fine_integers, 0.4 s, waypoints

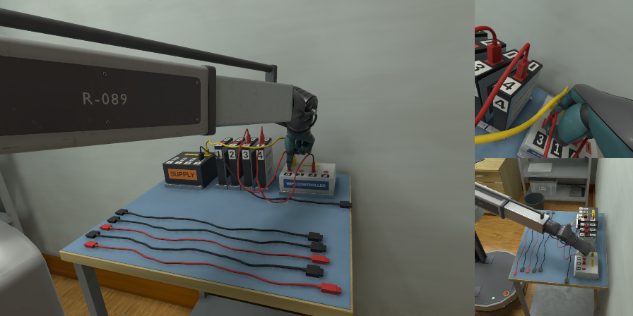R 815 -182 89, 1 19 -98, 100 -6 0, 0, tips 15 37 122, 17 63 122, 7 32 71, -8 29 65, -17 31 57. Base. Camera 1 -329 386, 88 35 -31, 34 -94 -9
81461,-18175,8904,-21837,-20542,-2124,0,1491,3746,12204,1653,6287,12242,685,3221,7133,-817,2908,6450,-1742,3093,5738,0,0,0

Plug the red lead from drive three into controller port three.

81459,-18108,7427,-21801,-20598,-2129,0,1928,6901,10494,2114,3078,10921,685,3221,7033,-789,2922,6303,-1643,3098,5768,15,-3,3
